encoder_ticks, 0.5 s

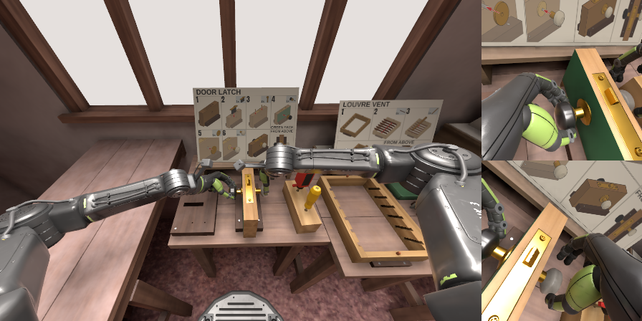R joints 88 33 -99 112 53 -79 83, 479 -87 114, -10 -5 -99, 100 1 -10, 56, tips 15 11 124, 24 83 125, 6 82 125, -10 40 66, -21 39 60. L joints 60 46 -80 111 50 -41 93, 467 35 88, -14 -71 -69, -98 -2 22, 39, tips 15 -19 124, 24 -72 125, 7 -73 125, -10 -43 56, -22 -42 51. Torso joints 420. Base. Head 0 43. Camera 106 2 594, 72 0 -69, 0 -100 0
3048,2425,925,3318,2647,1152,2995,56,15,11,124,24,83,125,6,82,125,-10,40,66,-21,39,60,2726,2577,1139,3316,2618,1583,3106,39,15,-19,124,24,-72,125,7,-73,125,-10,-43,56,-22,-42,51,420,0,0,2048,2048,2543

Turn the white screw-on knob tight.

3006,2432,890,3354,2580,1158,3049,56,15,12,124,24,83,125,6,82,125,-10,40,66,-21,39,60,2724,2575,1142,3319,2608,1578,3116,24,21,-48,117,21,-57,121,7,-58,121,-10,-43,55,-22,-42,50,419,0,0,2048,2049,2543
